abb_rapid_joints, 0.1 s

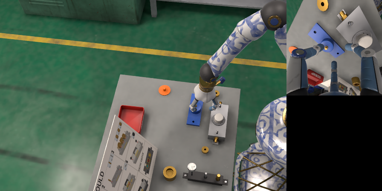R joints 38 37 36 122 -46 30 -74, 457 -57 87, 7 -1 -100, -28 96 -3, 62, tips 0 -39 146, 35 21 147, -33 19 146. Torso joints 583. Base. Camera 417 793 1558, 17 -50 -85, -98 -19 -9
MoveAbsJ [38.4,37.1,36.1,122.2,-45.6,30.1,-74.5], vmax, fine, tool0;
g_MoveTo 62.1;
Set_thumb [0.0,-38.6,146.3];
Set_index [34.8,20.5,146.7];
Set_middle [-33.3,18.8,146.5];
Set_torso [582.5];
Set_base [0.0,0.0,0.0];

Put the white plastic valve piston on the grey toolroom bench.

MoveAbsJ [37.4,32.2,36.3,130.3,-45.4,26.7,-70.6], vmax, fine, tool0;
g_MoveTo 61.5;
Set_thumb [0.0,-37.8,146.2];
Set_index [33.4,20.0,146.6];
Set_middle [-32.8,18.3,146.4];
